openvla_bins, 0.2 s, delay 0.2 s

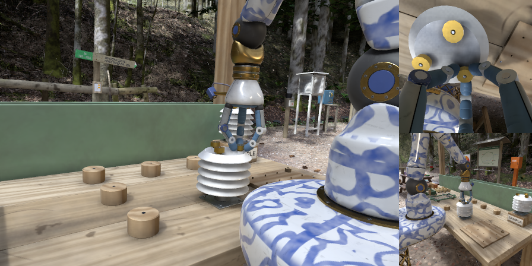R 96 27 671, -5 99 16, 92 -2 40, 17, tips 0 -18 146, 15 5 146, -13 9 146. Camera 266, 4 -99 -16

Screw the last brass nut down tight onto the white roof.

128 128 128 128 128 128 3 128 128 128 129 129 129 128 127 127
